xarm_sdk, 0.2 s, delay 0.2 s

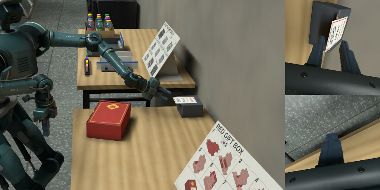R 339 -331 924, 0 0 -100, 0 100 0, 0. L 758 253 881, 86 30 -42, 40 13 91, 28. Base. Camera 900 -1560 1682, -14 90 -41, 99 17 4
right.set_servo_cartesian([339.4, -331.2, 923.7, -179.8, 0.1, -179.7])
right.set_gripper_position(0)
left.set_servo_cartesian([758.2, 252.8, 881.0, 115.1, -0.3, 109.0])
left.set_gripper_position(216)
base.move(0.0, 0.0, 0.0)

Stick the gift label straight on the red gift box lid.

right.set_servo_cartesian([339.5, -331.1, 923.7, -179.8, 0.1, -179.7])
left.set_servo_cartesian([802.5, 259.8, 864.8, 109.4, -0.2, 108.6])
left.set_gripper_position(0)
base.move(-0.1, 0.0, 0.0)
